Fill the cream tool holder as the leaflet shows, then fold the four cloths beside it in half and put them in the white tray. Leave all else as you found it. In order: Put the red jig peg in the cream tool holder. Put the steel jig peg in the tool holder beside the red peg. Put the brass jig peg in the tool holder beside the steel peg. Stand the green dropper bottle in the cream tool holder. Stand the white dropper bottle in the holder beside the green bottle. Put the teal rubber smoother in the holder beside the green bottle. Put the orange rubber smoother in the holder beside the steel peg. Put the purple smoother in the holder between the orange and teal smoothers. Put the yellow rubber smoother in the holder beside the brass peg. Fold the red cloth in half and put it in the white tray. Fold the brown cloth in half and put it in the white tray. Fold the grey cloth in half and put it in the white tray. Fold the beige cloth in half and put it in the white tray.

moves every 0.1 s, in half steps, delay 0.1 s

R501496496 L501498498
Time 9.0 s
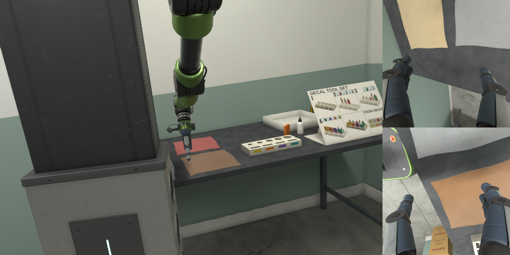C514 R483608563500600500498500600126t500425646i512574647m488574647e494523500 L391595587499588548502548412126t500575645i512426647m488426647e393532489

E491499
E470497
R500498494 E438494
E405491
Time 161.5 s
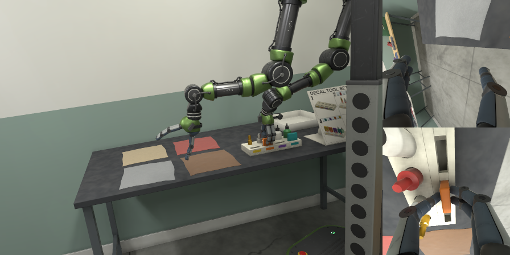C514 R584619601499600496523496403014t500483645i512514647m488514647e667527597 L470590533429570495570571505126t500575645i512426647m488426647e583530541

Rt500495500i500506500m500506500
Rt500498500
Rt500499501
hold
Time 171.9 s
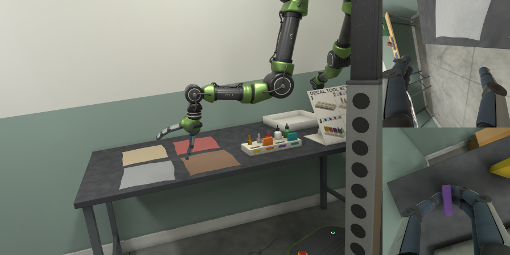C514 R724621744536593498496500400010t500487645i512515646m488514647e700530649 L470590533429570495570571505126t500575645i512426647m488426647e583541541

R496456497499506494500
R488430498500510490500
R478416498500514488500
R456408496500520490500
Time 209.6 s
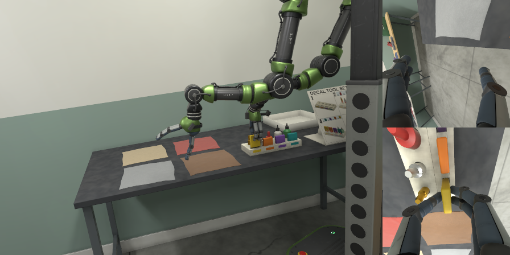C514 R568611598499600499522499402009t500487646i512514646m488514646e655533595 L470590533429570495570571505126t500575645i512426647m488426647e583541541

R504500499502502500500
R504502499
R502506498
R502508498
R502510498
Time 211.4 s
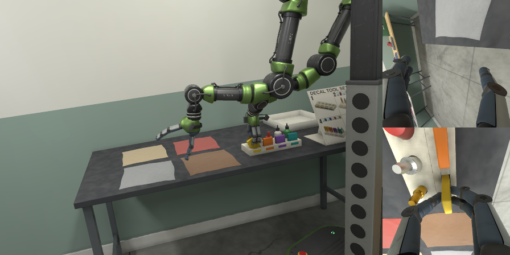C514 R565616597497600500521501402009t500488644i512514645m488514646e651531594 L470591533429570495570571505126t500575645i512426647m488426647e583541541

R514498501
R512490500
R508482499
R506472499
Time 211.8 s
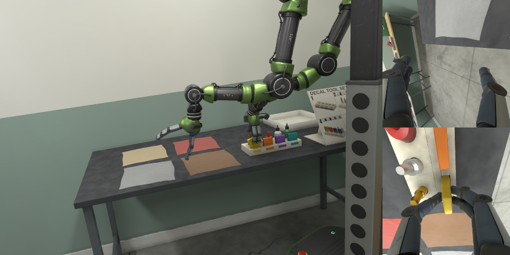C514 R566615597498600500521500402009t500488644i512515646m488514646e652531594 L470590533429570495570571505126t500575645i512426647m488426647e583541541

R500464498
R500468498
R500476498
R502484500
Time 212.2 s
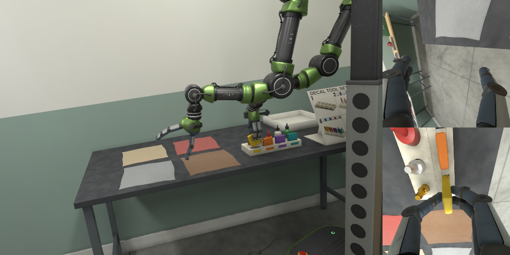C514 R566610597499600500521500402009t500488644i512515646m488514646e653532594 L470590533429570495570571505126t500575645i512426647m488426647e583541541

hold
hold
hold
R504500499499500506500
R504500499498500510500
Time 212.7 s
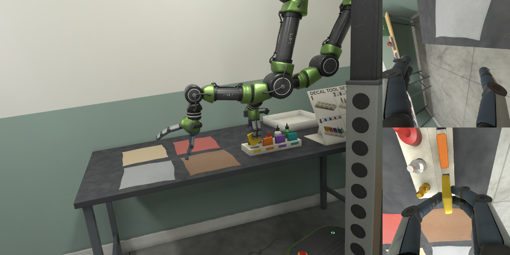C514 R566608597499600500521500402009t500488644i512515646m488514646e654532594 L470590533429570495570571505126t500575645i512426647m488426647e583541541

R508502501495500515500
R508504501494500519500
R510504502492500523500
R510504502493498525500
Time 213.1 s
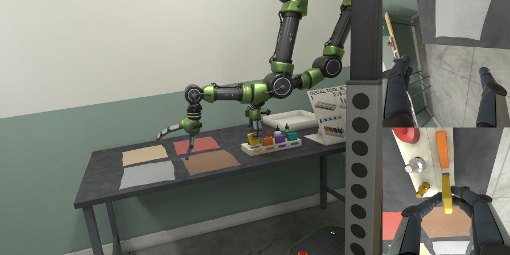C514 R566609597491600498521500402009t500488644i512515646m488514646e659535595 L470590533429570495570571505126t500575645i512426647m488426647e583541541

R510504502493498527500
R510506502493498527500
R508510501492500521500t500515494i500486495
R506514501495500515500
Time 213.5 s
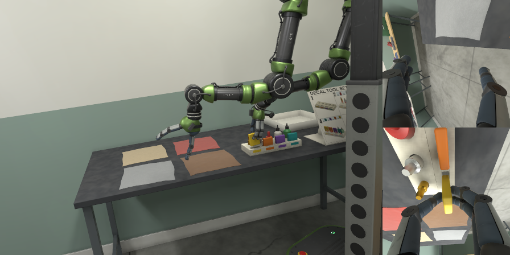C514 R567610598476597493522499403009t500488644i512515646m488514646e669539597 L470590533429570495570571505126t500575645i512426647m488426647e583541541

R504514501496500509500
R504514501
hold
hold
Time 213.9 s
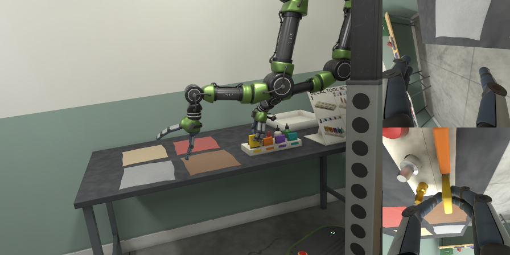C514 R568612598469595491523498403009t500488644i512515646m488514646e672540598 L470590533429570495570571505126t500575645i512426647m488426647e583541541

hold
hold
R502502498
R502504498
R502506498
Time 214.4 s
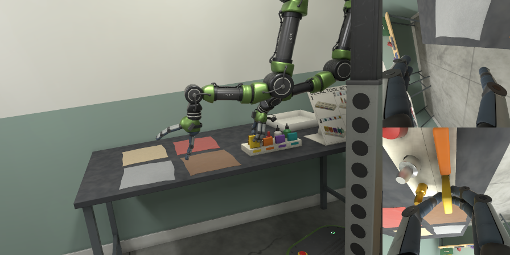C514 R568613598469595491522498403009t500488644i512515646m488514646e672540598 L470590533429570495570571505126t500575645i512426647m488426647e583541541

R502508500
R502510500
hold
R500508498
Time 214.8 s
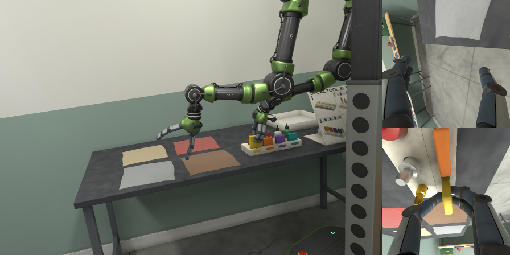C514 R568614598469595491523498403009t500488644i512515646m488514646e672540598 L470590533429570495570571505126t500575645i512426647m488426647e583541541

hold
Ri500486494m500488496
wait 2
R502502498502500500500
R504498499
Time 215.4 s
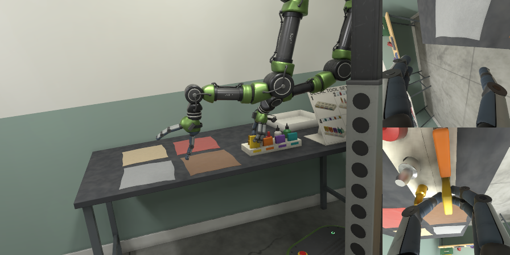C514 R568614598469595491522498403009t500488644i512515646m488514646e672540598 L470590533429570495570571505126t500575645i512426647m488426647e583541541

hold
hold
R504502499
R504504499500498498500
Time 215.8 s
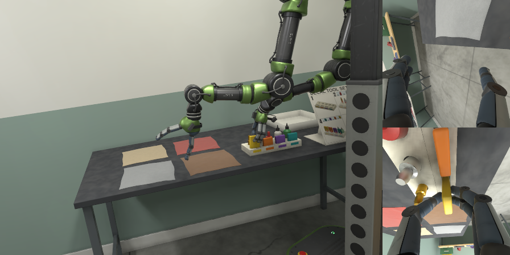C514 R568614598469595491522499403009t500488644i512515646m488514646e673540598 L469590533429570495570571505126t500575645i512426647m488426647e583541541

R504508499501498496500
R502508500501500494500
R500510498501500494500
R498510498501500494500i500485494m500489497
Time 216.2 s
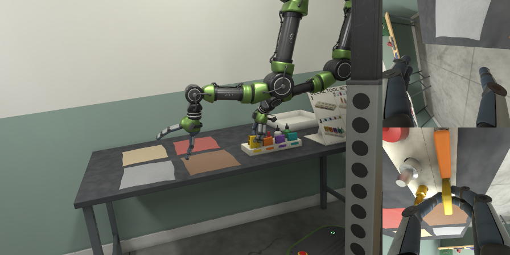C514 R568614598470595492523499403009t500488644i512515646m488514646e672540598 L470590533429570495570571505126t500575645i512426647m488426647e583541541

hold
hold
hold
hold
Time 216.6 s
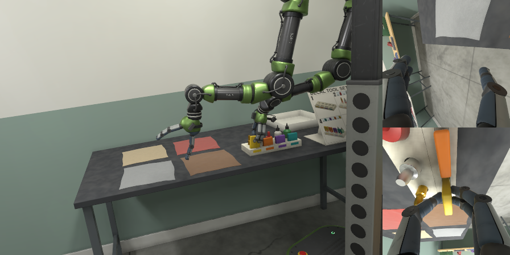C514 R568614598472596492523499403009t500488644i512515646m488514646e671539598 L470590533429570495570571505126t500575645i512426647m488426647e583541541

R502502498
R502496498500500500500
R504496499
R506498499
R508500499
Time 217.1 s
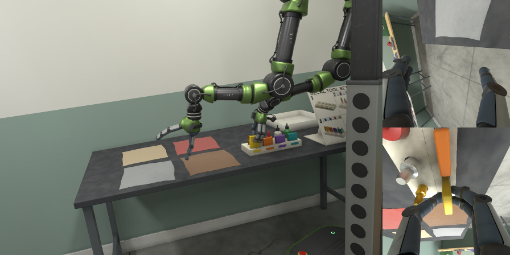C514 R568614598471596492523499403009t500488644i512515646m488515647e671539598 L470591533429570495570571505126t500575645i512426647m488426647e583541541

R508500499
hold
hold
hold
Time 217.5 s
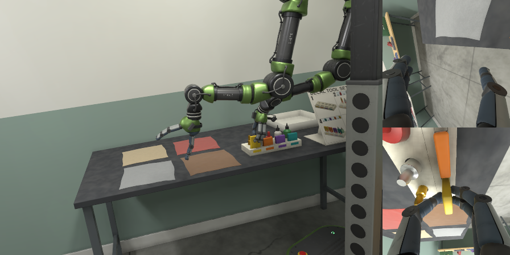C514 R569614598472596492523499403009t500488644i512515646m488515647e672540598 L470590533429570495570571505126t500575645i512426647m488426647e583541541

R504502501
R504504501
R504506501t500514494i500484493
R502506500502500498500
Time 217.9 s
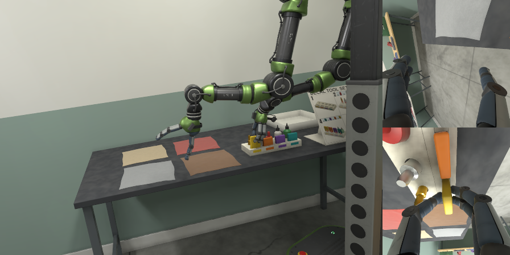C514 R569614598472596492523498403009t500488644i512515646m488515647e672540598 L470590533429570495570571505126t500575645i512426647m488426647e583541541

hold
hold
hold
hold
R502502498501500496500
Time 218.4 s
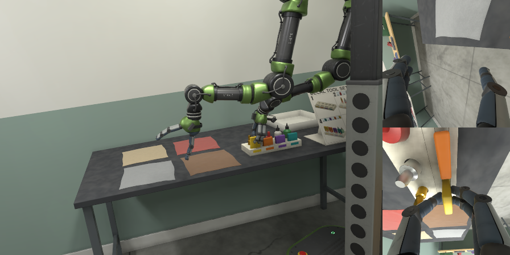C514 R568615598472596493523499403009t500488644i512515646m488515647e671539598 L470590533429570495570571505126t500575645i512426647m488426647e583541541

R500504498501500494500
R496508497501500492500
R496510497501500492500
R498512498501500492500
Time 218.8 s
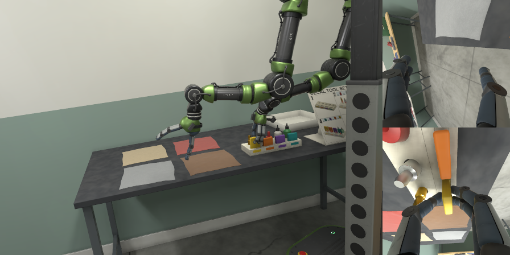C514 R568616598475597493523499403009t500488644i512515646m488515647e669539597 L470590533429570495570571505126t500575645i512426647m488426647e583541541

R500514500
R500514500
R502512500
R502508498
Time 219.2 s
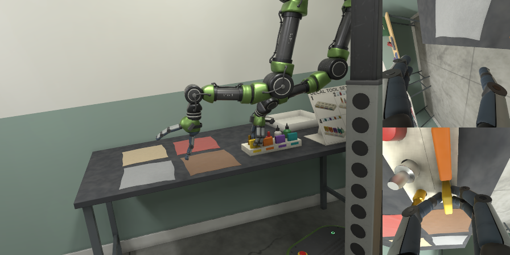C514 R568618598478597494523499403009t500488644i512515646m488515647e665537597 L470590533429570495570571505126t500575645i512426647m488426647e583541541

hold
hold
hold
hold
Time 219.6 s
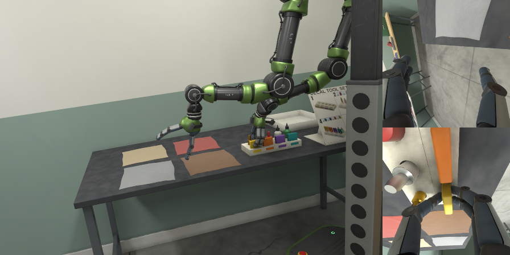C514 R568619598478597494523499403009t500488644i512515646m488515647e665537597 L470590533429570495570571505126t500575645i512426647m488426647e583541541

R502500500
Rt500510496i500487494m500491497
Rt500504499i500496498m500497499
Rt500499500i500501500m500501500
Rt500498500i500502500m500502500
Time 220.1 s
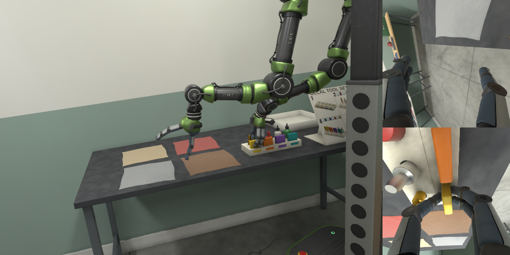C514 R568619598478597494523499403011t500487645i512515646m488515647e665537597 L470590533429570495570571505126t500575645i512426647m488426647e583541541

Rt500497500i500503500m500503500
Rt500496500i500504500m500504500
Rt500493500i500505500m500504500
Ri500502500
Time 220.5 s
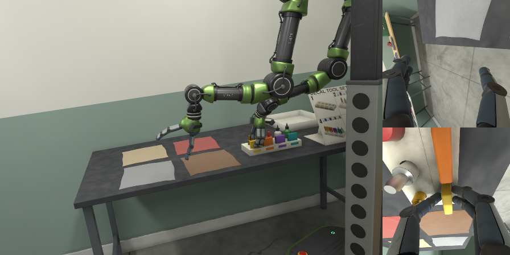C514 R568620598478597494523499403019t500483645i512519646m488519647e665537597 L470590533429570495570571505126t500575645i512426647m488426647e583541541

Ri500501500
hold
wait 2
R504478499 L508498510500502500500t500499500i500501500m500501500
R506456499 L513496519500504500500t500497500i500503500m500503500
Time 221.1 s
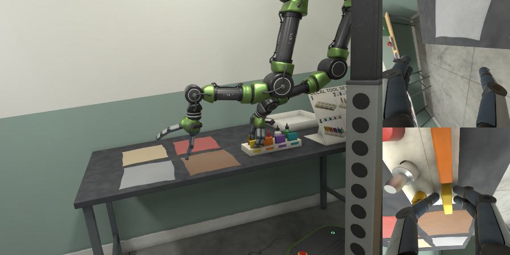C514 R568619598478597494523499403025t500478645i512521646m488521647e665537597 L470590533429570495570571505126t500575645i512426647m488426647e583541541

R510430502 L521494530500508500500t500495502i500504502m500504502
R513416505498502500500t500498500i500502500m500501499 L525492539500510500500t500497500i500503500m500503500
R514410513495510495500 L530492546500512498500t500496501i500503501m500503501
R514416523489520492500t500497501i500502500m500502500 L531494551500514498500t500489503i500508502m500508502
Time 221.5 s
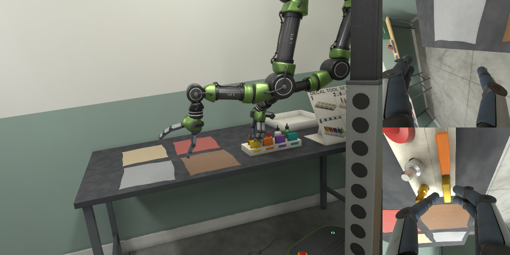C514 R569610598478597494522499403026t500478645i512521646m488521647e669539597 L472590537429571498571571503124t500571647i512429648m488429648e586541542

R511432530484528487500m500502500 L531494553500514498500t500498499i500501499m500501499
R510450534482532487500t500498500i500502500m500503500 L533496555500514498500t500495501i500504501m500504501
R510464534481532484500t500499500 L533494555498514498500t500504497i500498498m500498498
R511470537483532485500t500498500i500503500m500503500 L533494553498514498500t500501500i500499500m500499500
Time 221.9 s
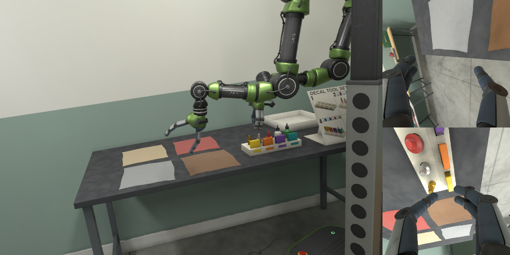C514 R570597603483598489508490401031t500475646i512523647m488523646e668538599 L477589547430572503571570497114t500565647i512434648m488434648e590542543

R511470537482532487500i500502500 L533492553500514500500t500491501i500507501m500507501
R511472537482534487500t500498500i500502500m500502500 L535494553500514498500t500497499i500503499m500503499
R514476535482534488500 L533492553500514498500
R514478535483536491500t500498500i500502500m500502500 L533494553500514498500t500500498i500500498m500500498
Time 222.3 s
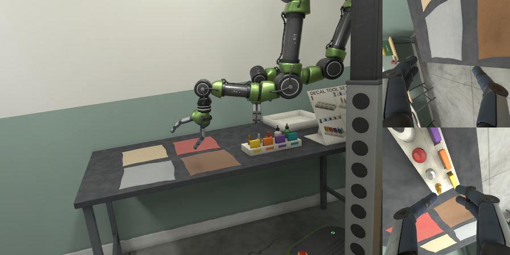C514 R572592609488597480487479403035t500473646i512526647m488526646e663537602 L483588556431572509572569491105t500560647i512438648m488438648e594543544

R520484534485536495500m500501500 L533494553500514498500t500498499i500503499m500503499
R522486533486538499500m500501500 L533494553500514498500t500497500i500502500m500502500
R527492529487538504500t500499500 L533492553500514500500t500487501i500510501m500510501
R527496527490538508500t500499500i500501500m500501500 L535494553500514500500t500496500i500505500m500505500
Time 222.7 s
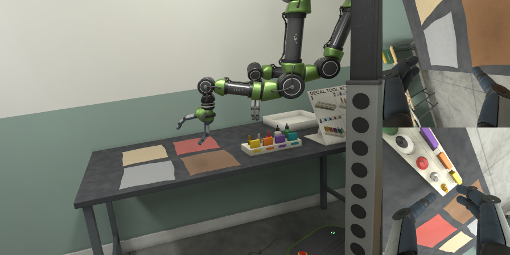C514 R575589615487596474466471411039t500471646i512528647m488527646e662536605 L488588566434573514572568484103t500560645i512440646m488440646e597543544

R529498528492538509500 L537494552500514498500t500499500i500501500m500501500
R529498528492538511500t500499500i500501500m500501500 L538494550500514498500t500496500i500504500m500504500
R529500528490538510500i500501500m500501500 L540496548500514498500t500499500i500502500m500502500
R527500527492538511500t500499500i500501500m500501500 L542498547500514498500t500496500i500504500m500504500
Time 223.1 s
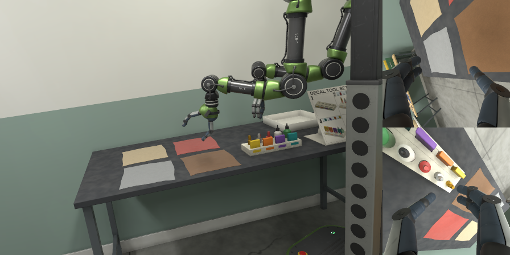C514 R579589620476593472448463423040t500471646i512528647m488528646e668539607 L494587575435574519571568478093t500554646i512445647m488445647e600543544

R527500527492538511500t500499500i500501500m500501500 L547498543500516498500t500500499
R529500528492538509500t500499500i500501500m500502500 L548498539500516500500t500495500i500503500m500503500
R530500526490538508500t500499500i500501500m500501500 L552500536498516500500t500499500
R528500526490538510500t500499500i500501500m500501500 L555502535498514500500t500495500i500503500m500503500
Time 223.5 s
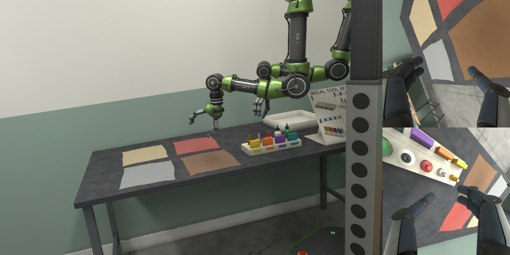C514 R583589625464590475434456439042t500470646i512529647m488529647e675540607 L501587583438574525569567472085t500551645i512448647m488448647e604543543

R528500526492538511500t500499500i500501500m500501500 L555502533498514498500t500501500
R527500527492538511500t500499500i500501500 L555502533500514498500t500496500i500502500m500502500
R529500528492538511500t500499500i500501500m500501500 L553500532500516498500t500501500i500502500m500502500
R528500526492538511500t500499500i500501500m500501500 L555502533500516498500t500496500i500502500m500502500
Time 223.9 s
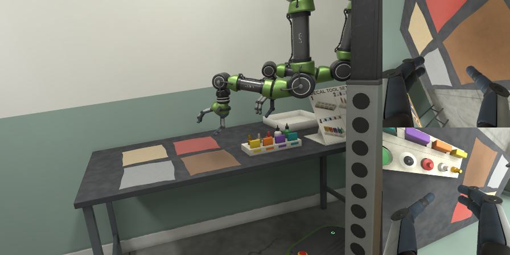C514 R587589630453586480425449457044t500469646i512530647m488530647e682542607 L510587589441575529567566466080t500548646i512451647m488451647e608543540

R528500526492538509500t500499500i500501500 L555502531500516500500t500499500i500503500m500503500
R528498526492538509500t500499500i500501500m500501500 L555502531500516500500t500496500
R528500524494538509500i500501500 L555502531498516500500t500499500i500503500m500503500
R529500522495540507500 L553502532498514498500t500496500i500503500m500503500
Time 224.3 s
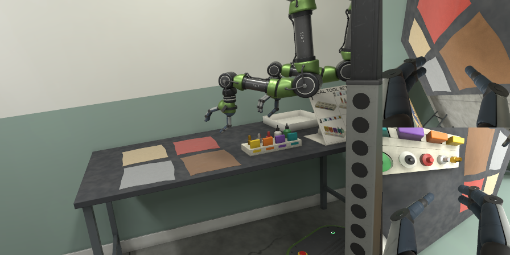C514 R592589635444582487421443478046t500468645i512531647m488531647e688543605 L520588595444576534564565459075t500546646i512453647m488453647e613543537

R529502520497540506500 L555502531498514498500t500499500
R527502519497540504500t500499500i500501500m500501500 L555504531500514498500t500496500i500503500m500503500
R527502517500540502500 L555502531500516498500t500500499
R528502515500540502500 L553502530500516498500t500496500i500503500m500503500
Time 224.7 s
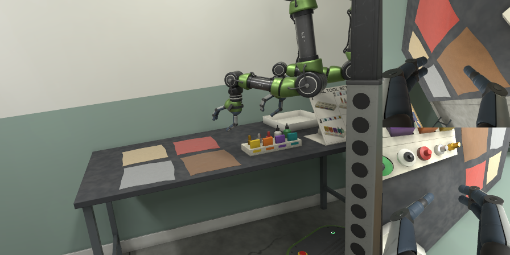C514 R596589639440580499420440499047t500467645i512532647m488532647e694543603 L529589601448576538560564453070t500543646i512456647m488456647e615542534

R528502515500540500500 L553502530500516498500t500499500
R528502515500540500500 L555504531500516500500t500496500i500503500m500503500
R528502515500540500500 L555502533500516500500t500500501
R526502515502540500500 L555502533498516500500t500499500i500503500m500503500
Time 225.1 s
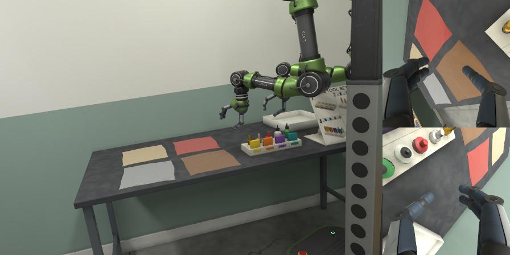C514 R601590642441580514423439518048t500467645i512532647m488532646e698543602 L538589606453577543556564448064t500540645i512459647m488459647e616542531

R526502515502540502500 L553502530498514498500t500496500
R526502515500540500500 L553504530500514498500t500498500i500503500m500503500
R526502515500540500500 L555504531500514498500t500496500i500503500m500503500
R526502515500542500500 L555502531500516498500t500499500
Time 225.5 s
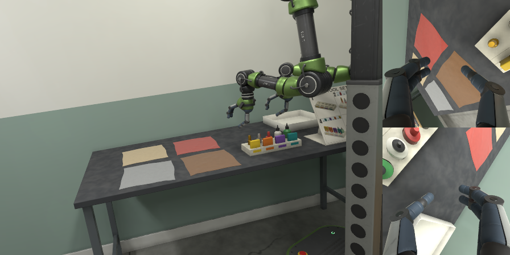C514 R605590645446579528429439536048t500467645i512532647m488532646e701543600 L548590612457578546552563442059t500537646i512462647m488462647e615542528

R526502515502542502500 L555502531500516498500t500496500i500502500m500502500
R526502515500540502500 L553502530500516498500t500499500i500501500m500501500
R528502515500540500500 L553502532498516498500t500496499i500503499m500503499
R526502515500540500500 L553502532498514498500t500499500i500501500m500501500
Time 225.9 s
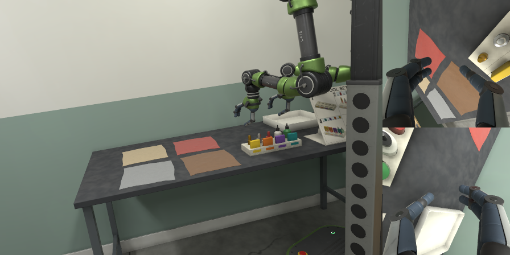C514 R609591648454579541441439552048t500467645i512532647m488532646e703543599 L557591618462578550547563438054t500535646i512464647m488464647e613542527

R524502515500536500500 L549502530498514498500t500501500i500502500m500502500
R520502512502532500500t500499500i500501500m500501500 L544502525500512500500t500501500i500500501m500500501
R517500509502526500500 L535502519500510500500i500502500m500502500
R513500506500520500500 L526500513500508500500
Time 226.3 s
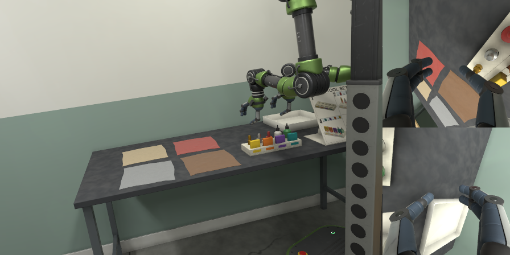C514 R614591652464579550454439564048t500467645i512532647m488532646e704543599 L566591624467579552542562433052t500534645i512466647m488466647e611542527

L515500507
hold
hold
L502498498
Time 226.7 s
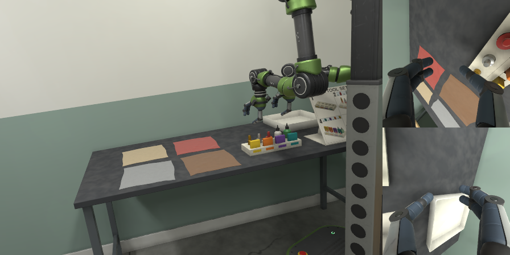C514 R615591653469579553460439568050t500466645i512533647m488533646e704543599 L569592626468579553540562432050t500534645i512467647m488467647e610542527

L502498498
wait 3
L500500498
hold
R500500498
hold
hold
R500498498
B501502499
B502507497
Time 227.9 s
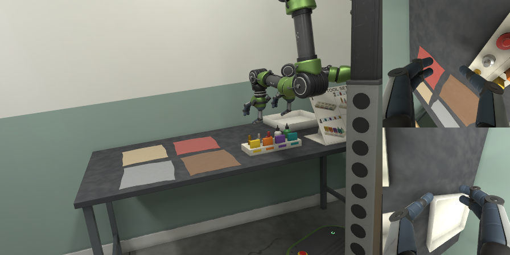C514 R615591653469579553460439568050t500466645i512533647m488533646e704543599 L569592625468579553540562432050t500534645i512467647m488467647e610542527

B505514494
B508522491
B511530488
B514538485
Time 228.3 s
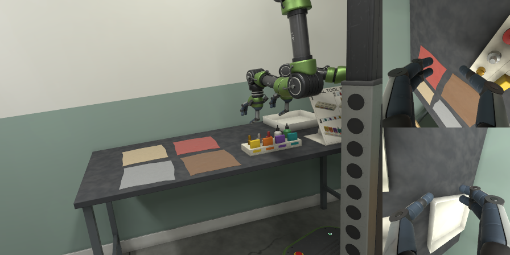C514 R611591652469579553461439569050t500466645i512533647m488533646e699543597 L564591626469579553538562431050t500534645i512467647m488467647e604542527

B516544483
B518549480
B520554478
B522558476
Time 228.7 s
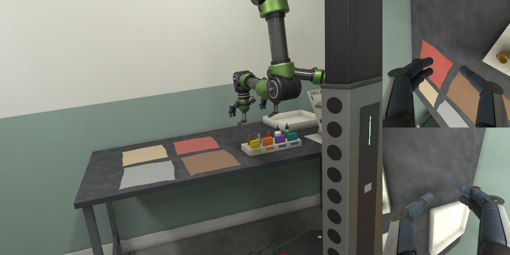C514 R595591650473579555465439571050t500466645i512533647m488533646e682543591 L547592627472579555534562429050t500534645i512467647m488467647e584542526

B523562475
B524565474
B525567473
B526567472
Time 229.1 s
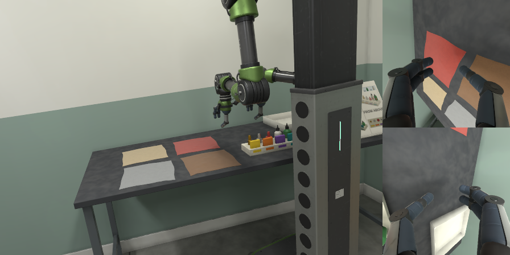C514 R575591649477579557470439573050t500466645i512533647m488533646e657543584 L525592630477579557529562427050t500534645i512467647m488467647e554542526

B526568472
B525567473
B524565474
B523562475
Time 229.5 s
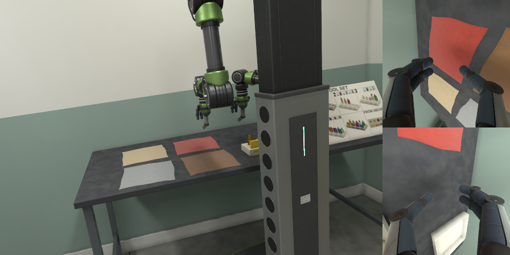C514 R552591650482579559476439575050t500466645i512533647m488533646e629543578 L501592635482579559523562425050t500534645i512467647m488467647e522542529

B522559476
B521555477
B519550480
B516544482
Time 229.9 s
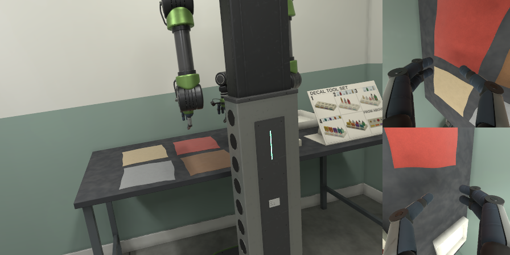C514 R533591653486579560482439577050t500466645i512533647m488533646e604543575 L480592641486579560518562423050t500534645i512467647m488467647e494542534

B513537485
B511530487
B509523491
B506516494
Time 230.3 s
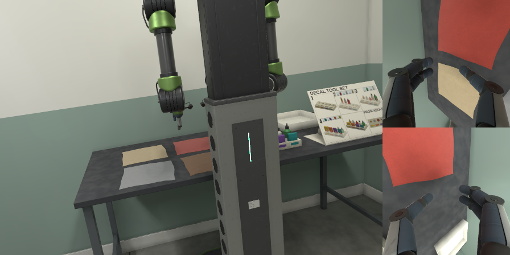C514 R521591655489579560485439578050t500466645i512533647m488533646e588543574 L469592645488579560514562422050t500534645i512467647m488467647e476542538

B503508497
hold
hold
hold
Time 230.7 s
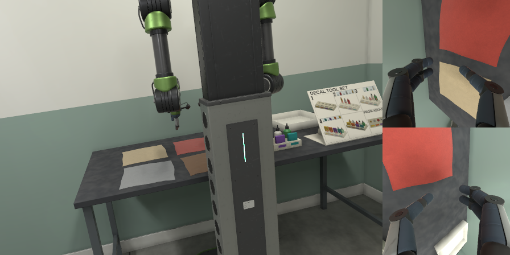C514 R519591656489579560486439578050t500466645i512533647m488533646e584543574 L466592646489579560514562422050t500534645i512467647m488467647e471542540

hold
hold
R498502498 L498502500
R498510502494500499500 L498510502494500499500
